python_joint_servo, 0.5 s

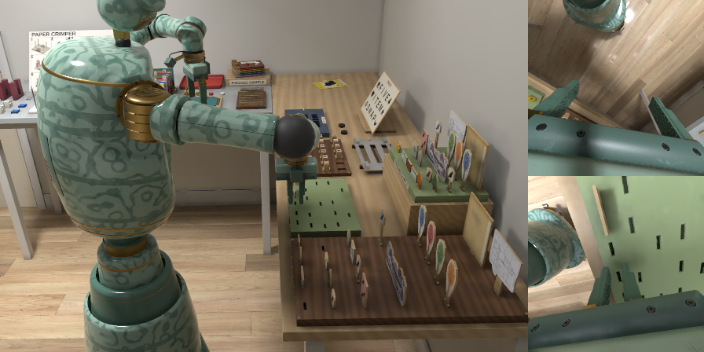R joints 94 43 -108 108 -124 84 -23, 453 -199 31, 1 0 -100, 91 -42 1, 18. L joints 112 61 -89 141 -113 113 -137, 320 222 220, 0 0 -100, 0 100 0, 110. Torso joints 306. Base. Camera -122 -1271 748, 36 81 -47, 91 -42 -2
right.servo_j([1.648, 0.758, -1.893, 1.882, -2.167, 1.460, -0.395])
right.gripper.move(0.018)
left.servo_j([1.961, 1.066, -1.558, 2.464, -1.972, 1.980, -2.388])
left.gripper.move(0.110)
torso.move(0.306)
base.move(0.000, 0.000, 0.000)

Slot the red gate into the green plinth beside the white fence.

right.servo_j([1.686, 1.134, -1.964, 2.073, -2.209, 1.431, -0.565])
left.servo_j([1.961, 1.065, -1.558, 2.464, -1.973, 1.981, -2.387])
